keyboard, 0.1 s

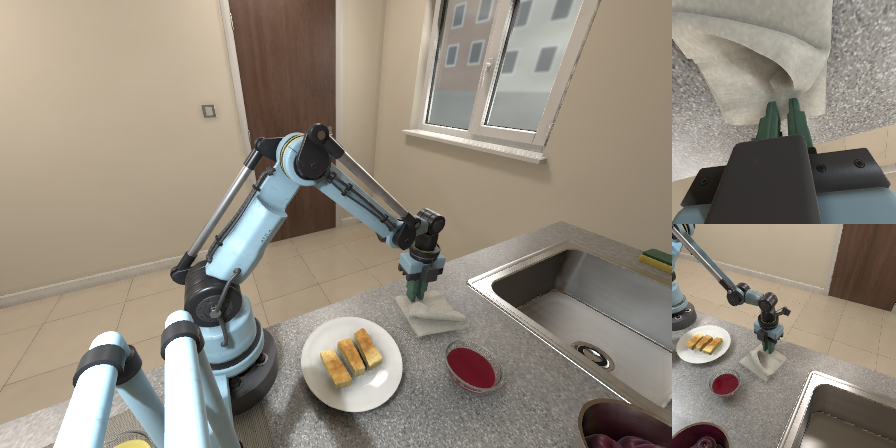R 206 477 500, 0 100 0, -96 0 -28, 13. Camera 1404, 0 47 88, 100 0 0

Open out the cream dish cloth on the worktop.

> x3
